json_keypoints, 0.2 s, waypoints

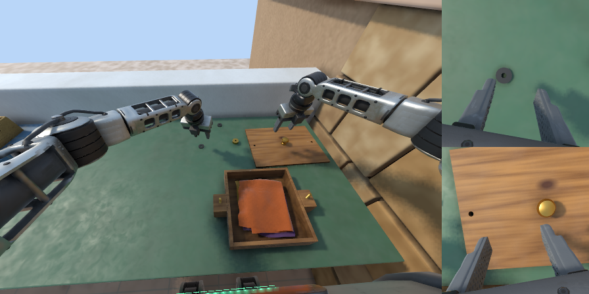R 577 -297 140, 20 3 -98, 15 -99 0, 58. L 601 50 95, 29 -9 -95, -28 -96 1, 46. Base. Head -4 48. Camera 119 -5 547, 67 -4 -74, -6 -100 0
{"right": {"points": [552.0, -301.0, 257.2, 570.7, -258.5, 139.9, 582.5, -336.0, 139.8]}, "left": {"points": [565.4, 60.6, 209.2, 591.3, 17.9, 95.2, 609.8, 81.2, 94.8]}, "base": [0.0, 0.0, 0.000], "head": [-0.062, 0.839]}

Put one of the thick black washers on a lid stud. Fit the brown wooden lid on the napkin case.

{"right": {"points": [568.3, -326.9, 229.1, 592.2, -286.4, 112.0, 595.1, -364.7, 111.7]}, "left": {"points": [577.6, 67.0, 184.5, 603.8, 24.2, 70.6, 622.6, 87.4, 70.3]}, "base": [-0.1, 0.0, 0.000], "head": [-0.060, 0.839]}
